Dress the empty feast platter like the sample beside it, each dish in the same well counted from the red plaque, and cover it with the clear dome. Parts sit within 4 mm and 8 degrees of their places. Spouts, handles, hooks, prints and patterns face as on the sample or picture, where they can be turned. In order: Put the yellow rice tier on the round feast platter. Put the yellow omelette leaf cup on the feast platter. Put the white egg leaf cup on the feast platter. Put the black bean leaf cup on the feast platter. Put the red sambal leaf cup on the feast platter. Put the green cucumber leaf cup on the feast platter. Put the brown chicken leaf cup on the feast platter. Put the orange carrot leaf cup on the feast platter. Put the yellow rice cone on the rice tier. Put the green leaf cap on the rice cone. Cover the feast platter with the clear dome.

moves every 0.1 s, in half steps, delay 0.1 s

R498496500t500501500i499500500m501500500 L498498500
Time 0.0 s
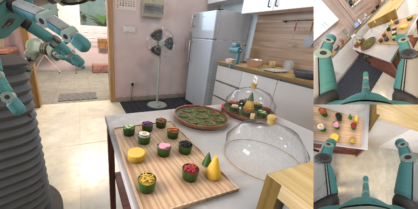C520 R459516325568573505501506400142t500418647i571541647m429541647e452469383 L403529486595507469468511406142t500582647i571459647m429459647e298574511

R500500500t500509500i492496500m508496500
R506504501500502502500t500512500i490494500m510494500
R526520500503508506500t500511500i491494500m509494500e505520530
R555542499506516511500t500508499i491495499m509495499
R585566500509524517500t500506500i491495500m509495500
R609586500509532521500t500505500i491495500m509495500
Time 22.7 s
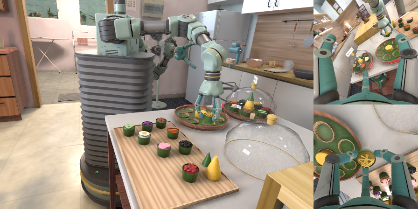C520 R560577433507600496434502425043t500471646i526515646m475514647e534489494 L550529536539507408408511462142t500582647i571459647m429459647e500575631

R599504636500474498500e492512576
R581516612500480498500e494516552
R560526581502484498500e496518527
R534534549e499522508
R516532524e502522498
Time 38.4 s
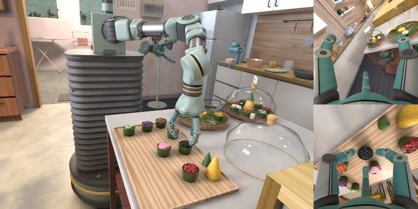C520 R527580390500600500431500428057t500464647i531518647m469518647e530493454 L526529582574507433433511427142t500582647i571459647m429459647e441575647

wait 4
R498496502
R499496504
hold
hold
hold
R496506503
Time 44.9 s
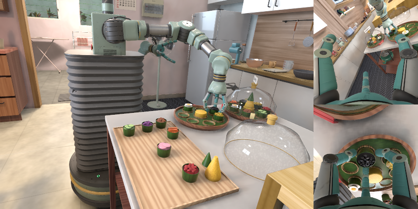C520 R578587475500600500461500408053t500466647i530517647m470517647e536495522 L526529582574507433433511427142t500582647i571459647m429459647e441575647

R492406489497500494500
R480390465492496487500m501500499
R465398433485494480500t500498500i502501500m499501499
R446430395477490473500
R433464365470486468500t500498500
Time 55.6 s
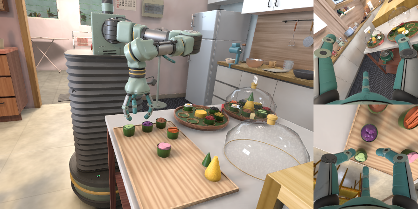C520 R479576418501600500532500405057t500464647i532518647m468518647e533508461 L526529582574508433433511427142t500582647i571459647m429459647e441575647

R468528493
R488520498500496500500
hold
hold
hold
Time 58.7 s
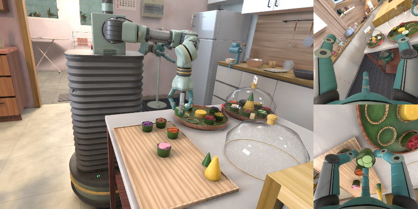C520 R534576444499600500585501447043t500471646i525515647m474515646e538505513 L526529582574507433433511427142t500582647i571459647m429459647e441575647

R586534543500472498500
R549538524
R524534512
R509522503
hold
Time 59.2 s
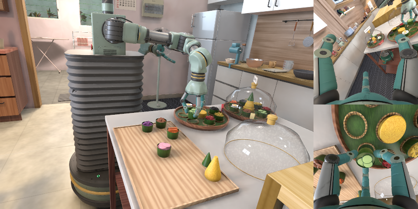C520 R545583450500600500590500457043t500471646i525515647m474515646e537509518 L526529582574507433433511427142t500582647i571459647m429459647e441575647

R498502500
hold
hold
R498506500500498500500
R498514498
R498520498
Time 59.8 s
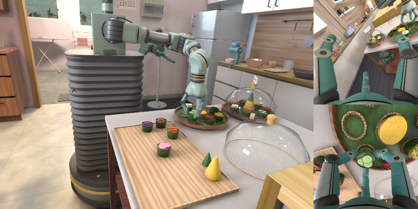C520 R545585450500600500591500458043t500471646i525515647m474515646e537510518 L526529582574507433433511427142t500582647i571459647m429459647e441575647

R498518498t500504499i495496498m505498498
R498512500t500501500i498499500m502499500
R498506500t500499500i501500500m499500500
R498502500t500498500i502501500m498501500
Rt500497500i503502500m497502500
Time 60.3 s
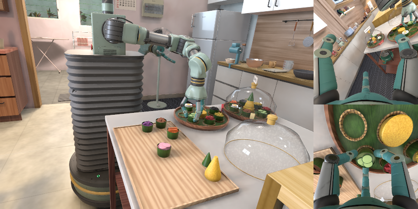C520 R545587449500600500591500458046t500469646i527515647m473515647e537512517 L526529582574507433433511427142t500582647i571459647m429459647e441575647

hold
R498494500
R498486500t500499500i501501500
R498472498t500499500
R496440499500498500500t500499500
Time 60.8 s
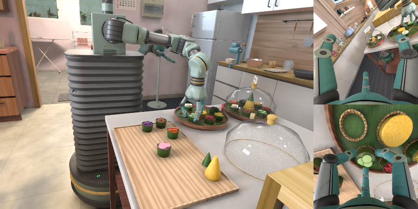C520 R545587450500600500591500458051t500467646i529517647m471517647e537512517 L526529582574507433433511427142t500582647i571459647m429459647e441575647

R487410496500496500500
R464398490500488500500
R432408479500480500500t500498500i502501500m498501500
R393444467500468500500
R365482457500458500500t500498500m498501500
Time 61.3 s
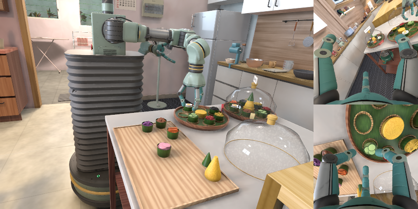C520 R540572448500600500593500464054t500465647i530518647m470517647e538503517 L526529582574507433433511427142t500582647i571459647m429459647e441575647

R348512452500452500500
R346528450500452502500e502578416
R370536459500458502500
R399540468500468500500
R438540482500480500500
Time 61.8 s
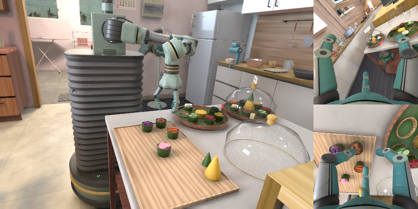C520 R513575439500600500600500492057t500464647i531518647m469518647e539512505 L526529582574507433433511427142t500582647i571459647m429459647e441574647

R466534491
R485522496
hold
hold
R498500500
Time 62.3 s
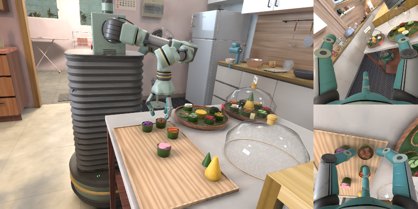C520 R508580437500600500600500499057t500464647i531518647m469518647e538519499 L526529582574507433433511427142t500582647i571459647m429459647e441574647

hold
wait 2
R498508502
R498518502
R498534502
R498540500
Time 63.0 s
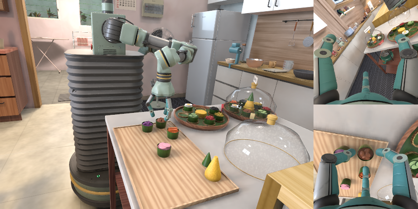C520 R508582437500600500600500499057t500464647i531518647m469518647e538520500 L526529582574507433433511427142t500582647i571459647m429459647e441574647

R500538500
R498528500t500504500i496497500m504498500
R498516500t500505500i495497500
R498508500t500505500i495497500m504498500
Rt500505500i495497500m504497500
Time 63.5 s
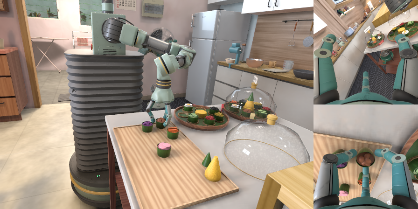C520 R508588437500600500600500499048t500468647i527516647m472516647e537525500 L526529582574507433433511427142t500582647i571459647m429459647e441574647

R498498500t500505500i495497500m504497500
R500486502t500501500i495497500m501500500
R503472506500506500500t500503499i495498498m504498499
R517448517500524500500t500506498i492496496m508496497
R534430535500546500500
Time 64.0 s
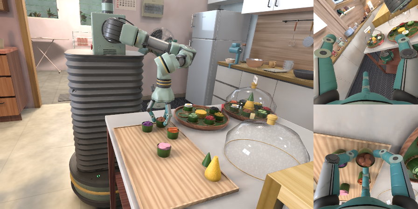C520 R509586438500600500600500496044t500470647i524514647m473515647e537522501 L526529582574507433433511427142t500582647i571459647m429459647e441574647

R556436558500578500500i494496497
R575452577500602500500
R590474591500622500500
R597486596500630500500
R597494596500632500500
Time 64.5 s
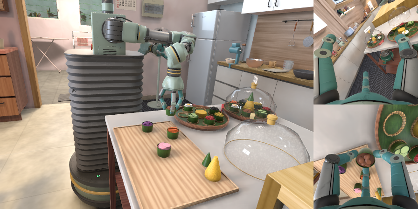C520 R521578450500600500583500444043t500470647i525514646m474515646e538507513 L526529582574507433433511427142t500582647i571459647m429459647e441574647

R592498590500626500500
R575510575500604500500
R556524558500578500500
R534532535500548500500m506495498
R517532517
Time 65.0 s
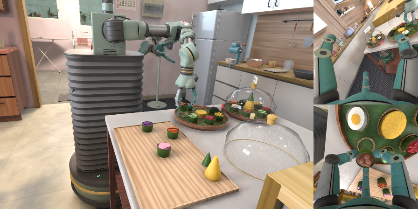C520 R536580465499600500526500404043t500470647i525514646m474515646e534495529 L526529582574507433433511427142t500582647i571459647m429459647e441574647

R505522505
hold
hold
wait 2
R498508498500502498500
R497516496
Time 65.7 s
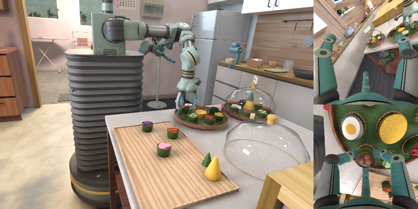C520 R537583466500600500519500402043t500470647i524514646m474515646e534497530 L526529582574507433433511427142t500582647i571459647m429459647e441574647

R497522496
R500518498t500504499i495498499m505497499
R500512498t500501500i498499500m502499500
R500508500t500499500i501500500m499500500
Rt500498500i502501500m498501500
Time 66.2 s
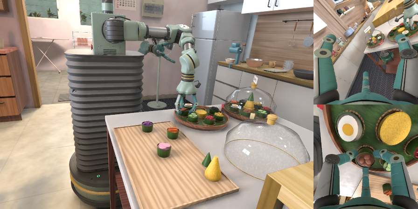C520 R537587466500600500519500402044t500470647i525514647m473515647e534499530 L526529582574507433433511427142t500582647i571459647m429459647e441574647

Rt500497500i503502500m497502500
R498498500t500497500
R498494500i503502500m499501500
R498486500
R498472498
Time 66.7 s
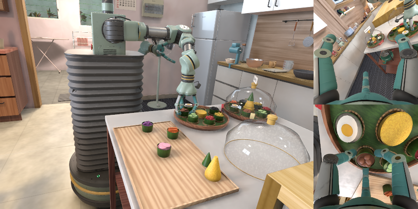C520 R538587466500600500519500402052t500466647i528516647m470517647e534499530 L526529582574507433433511427142t500582647i571459647m429459647e441574647

R497440496500502500500
R494410489500506500500
R486396464500518500500
R473404435500534500500t500498500i502501500m498501500
R458438395500554500500
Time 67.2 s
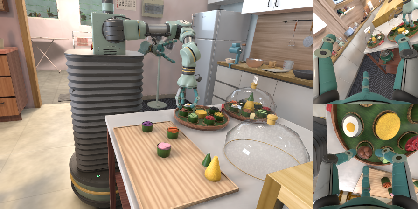C520 R537577465501600500516500401053t500466647i529517647m470517647e534491529 L526529582574507433433511427142t500582647i571459647m429459647e441574647

R447474365500568500500
R438504344500578500500
R437520336500584500500e524522328
R435526336500584500500e512524326
R438528346500580500500
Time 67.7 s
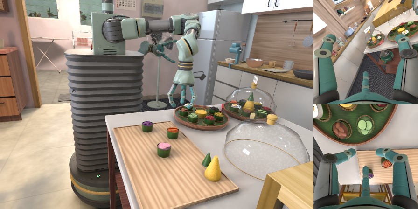C520 R527571438500600500468500405057t500464647i531518647m468518647e540488498 L526529582574507433433511427142t500582647i571459647m429459647e441574647

R446532371500566500500
R460534403498550500500
R474534441498532500500
R485530472
R492522491
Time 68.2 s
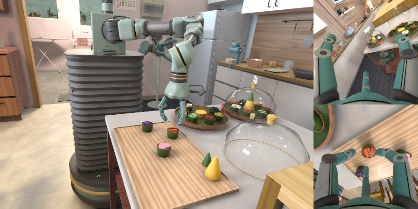C520 R519578416500600500435500424057t500464647i531518647m468518647e538492477 L526529582574508433433511427142t500582647i571459647m429459647e441574647

hold
hold
R498498500
hold
hold
R498506502
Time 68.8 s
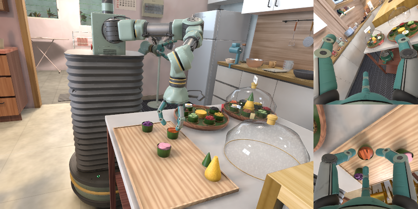C520 R519581415500600500434500425057t500464647i531518647m468518647e538493477 L526529582574508433433511427142t500582647i571459647m429459647e441574647

R498516502
R498532502
R498540502
R498536500
R498528500t500505500i496498500m504497500
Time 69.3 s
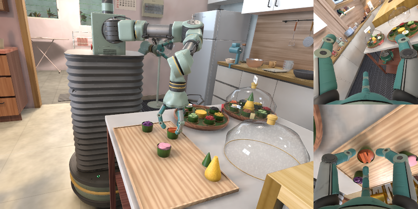C520 R519586416500600500434500425057t500464647i531518647m468518647e538497476 L526529582574508433433511427142t500582647i571459647m429459647e441574647

R498516500t500506500i495497500m505497500
R498508502t500506500m505497500
Rt500506500i495497500m505497500
R498498502t500506500i495497500m505497500
R498488502t500503499i497498499m504498499
R501474504500496500500t500505498i493496497m508496497
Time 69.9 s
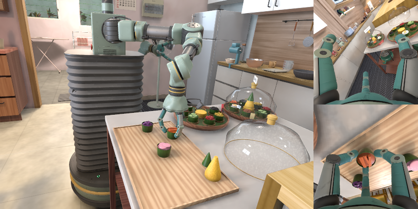C520 R519589416500600500434500425044t500471647i526515647m473515647e538499476 L526529582574507433433511427142t500582647i571459647m429459647e441574647

R506444513500482500500t500506497i492495496m508495496
R515416528502462500500
R529406552500434500500i493496498m507496497
R542416572500408500500
R551446587500388500500
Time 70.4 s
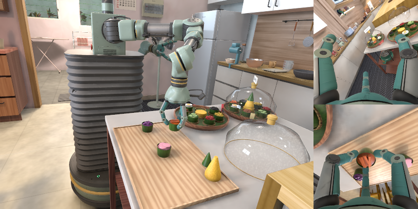C520 R521579419500600500446500416043t500471647i526515646m474515646e539493481 L526529582574507433433511427142t500582647i571459647m429459647e441574647

R556472594500376500500
R558492596502370500500
R559502598502368500500
R559504598500368500500
R559506598500368500500
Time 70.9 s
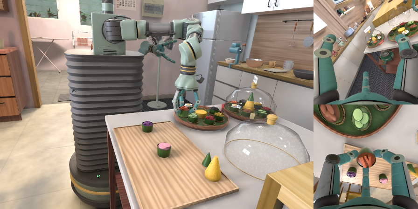C520 R532573436500600500522500402043t500472646i526515647m474515646e540492502 L526529582574508433433511427142t500582647i571459647m429459647e441574647

R559506598500368500500
R559506598502370500500
R559506598502370500500
R559506598502370500500
R559506598500368500500
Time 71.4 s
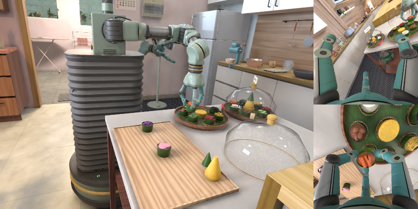C520 R543574455500600500589500454043t500472646i526515647m474515646e536499522 L526529582574507433433511427142t500582647i571459647m429459647e441574647

R559506598500368500500
R559506598500368498500
R559506598502370500500
R556506594502372500500
R553508589502380500500
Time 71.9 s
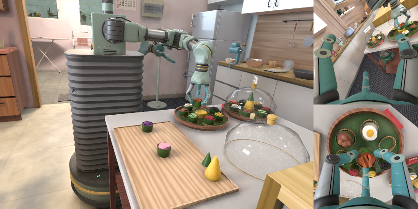C520 R555576473500600500592500538043t500472646i526515647m474515646e530505538 L526529582574507433433511427142t500582647i571459647m429459647e441574647

R542520572502402498500
R531532554500430498500
R517538530500458500500
R509534515
R503522504
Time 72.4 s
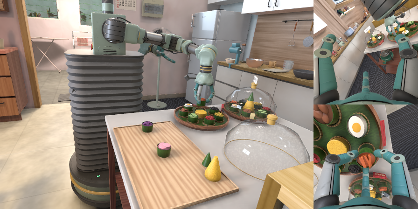C520 R563580487500600500553500585043t500472646i526515647m474515646e525512545 L526529582574507433433511427142t500582647i571459647m429459647e441574647

hold
hold
hold
hold
R497502496500500498500
R497506496
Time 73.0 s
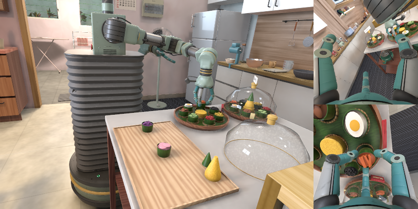C520 R564583487499600500550500587043t500472646i526515647m474515646e525514545 L526529582574507433433511427142t500582647i571459647m429459647e441574647

R497514494
R497518496
R497516496
R498512498t500504499i494497498m505497499
R498508498t500501500i498499500m502499500
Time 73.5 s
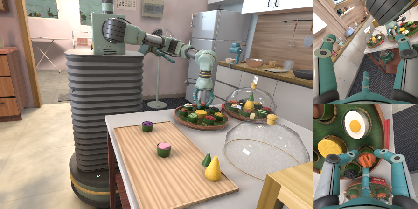C520 R563587487500600500550500587043t500471647i526515647m474515646e525516544 L526529582574507433433511427142t500582647i571459647m429459647e441574647

Rt500499500i501500500m499500500
R498502498t500498500i502501500m498501500
Rt500497500i503502500m497502500
Rt500497500i503502500
R500494500t500497500i502501500
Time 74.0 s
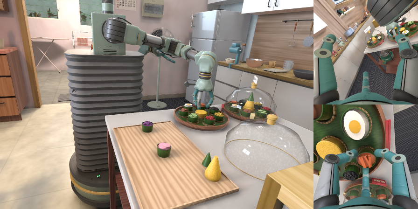C520 R563588487500600500550500587049t500469647i528517647m472516647e524517544 L526529582574507433433511427142t500582647i571459647m429459647e441574647

R500484500
R498470498
R497440494500502498500t500499500
R495412485497504494500
R491402455491510485500
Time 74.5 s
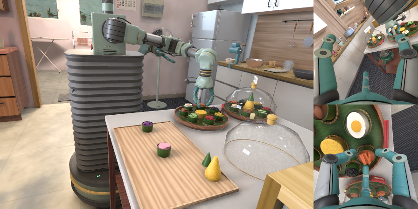C520 R563581486501600499551500586053t500466647i530517647m471517647e525513545 L526529582574507433433511427142t500582647i571459647m429459647e441574647

R483412420486518478500t500502499i498499499m502499499
R474440381481528469500t500502500i499499500m501499500
R469466351478536463500i499499500
R464486332477540457500
R463494322478542455500
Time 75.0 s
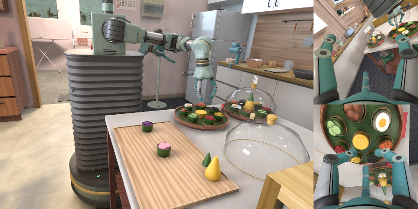C520 R561570468517598489563498578050t500467647i529516647m471516647e527510542 L526529582574507433433511427142t500582647i571459647m429459647e441574647

R462496320480542455500
R462496320485540458500
R464498319492540463500
R464498317497540470500
R466498317505540479500
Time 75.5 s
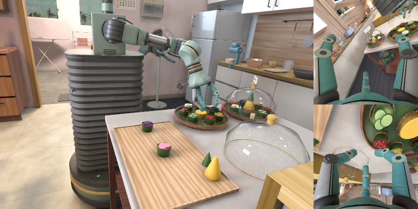C520 R555569434537588472579485559050t500468647i529516647m471516647e535516523 L526529582574507433433511427142t500582647i571459647m429459647e441574647

R466496317512540488500
R468494317520540497500e510470312
R468494319523540504500e495464306
R468494319526540512500
R469494321527540516500
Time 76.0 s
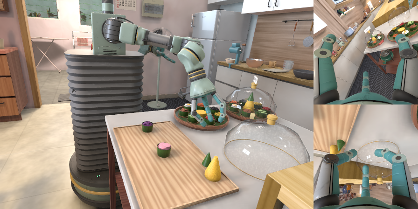C520 R549569398534590471591477535050t500468647i529516647m471516647e539513488 L526529582574507433433511427142t500582647i571459647m429459647e441575647

R470494329525540516500
R472494340523538516500
R476502366519532515500
R481510394514526514500
R486520429510518511500
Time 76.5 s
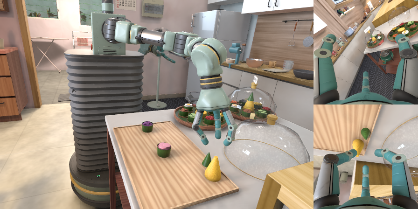C520 R544570367517597480598484507050t500468647i529516647m471516647e528508452 L526529582574507433433511427142t500582647i571459647m429459647e441574647

R492524463
R495520485
hold
R498502500500500500500
hold
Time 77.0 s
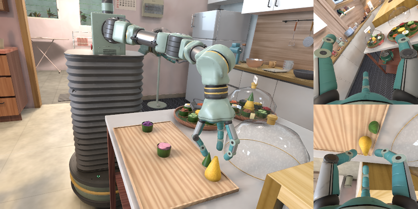C520 R543574360512598483599488501050t500468647i529516647m471516647e520510439 L526529582574507433433511427142t500582647i571459647m429459647e440574647

hold
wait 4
R499496504
hold
hold
hold
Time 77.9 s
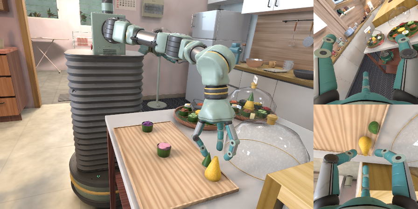C520 R543574361512598483599488501050t500468647i529516647m471516647e520510439 L526529582574508433433511427142t500582647i571459647m429459647e441574647

R498508502
R496520503
R496540503
R496552501
R498560500
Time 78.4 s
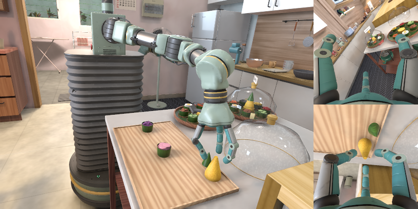C520 R543579361512598483599488501050t500468647i529516647m471516647e519513439 L526529582574508433433511427142t500582647i571459647m429459647e441574647

R498558500
R498546502500500500500
R498530502t500505500i496498500m504498500
R498516502t500506500m505497500
Rt500506500i495498500m505497500
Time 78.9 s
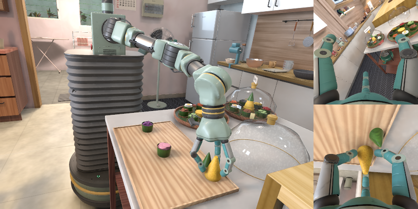C520 R543588361512598483599488501046t500470647i527515647m473515647e517519438 L526529582574507433433511427142t500582647i571459647m429459647e441574647

Rt500506500i495498500m505497500
R496498503t500506500i496497500m505497500
Rt500501500i496497500m501499500
Rt500503499i496498499m505497498
R498492502t500506497i493495497m509495496
R498482502
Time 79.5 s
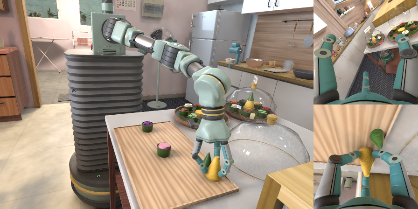C520 R543589361512598483599488501036t500475647i522513647m477513647e516519438 L526529582574508433433511427142t500582647i571459647m429459647e441574647

R500458510500498500500
R502430524500496500500m507495497
R507400554500490500500i493497497
R510378584500484500500
R515376615500478500500
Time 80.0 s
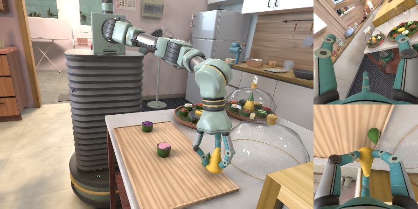C520 R543581363512598483599488503035t500476647i522513647m478513647e521515442 L526529582574508433433511427142t500582647i571459647m429459647e441574647

R516386635500474502500e579424633
R518416649502472502500e568442641
R519448655502470502500
R520478657502470502500
R522500657502470502500
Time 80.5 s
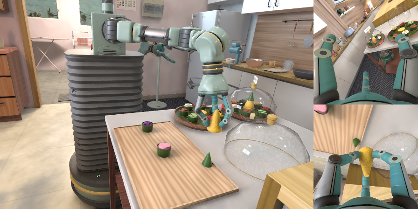C520 R547562391515598486597488521035t500476647i522513647m478512647e537502472 L526529582574508433433511427142t500582647i571459647m429459647e441575647

R522512657500470500500
R520516657500470500500
R520518657500470500500
R520518657502470500500
R519518655502470500500
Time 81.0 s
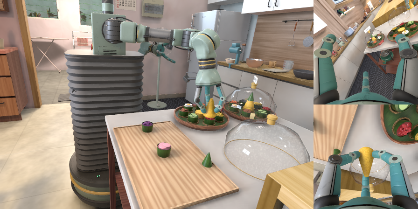C520 R552564421517598489591489540035t500476647i522513647m478512647e540504500 L526529582574508433433511427142t500582647i571459647m429459647e441575647

R519518655502472500500
R519518655500472500500
R519518653500472500500
R519518643500472500500
R517520627500474500500
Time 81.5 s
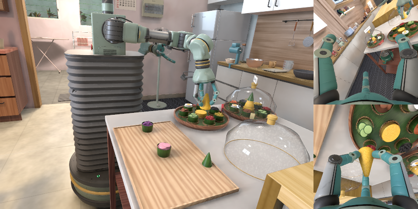C520 R556568450519598492582488556035t500476647i522513647m478512647e535507526 L526529582574507433433511427142t500582647i571459647m429459647e441575647

R512530597500480498500
R507540566
R502540536502494500500
R501532516
R501518506502498500500
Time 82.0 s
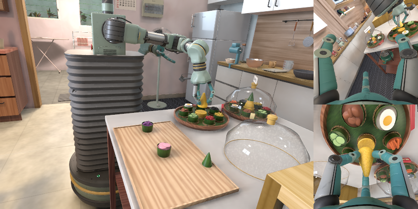C520 R558574466520598494576488564035t500476647i522513647m478512647e530511537 L526529582574507433433511427142t500582647i571459647m429459647e441575647

R498508500
hold
hold
hold
hold
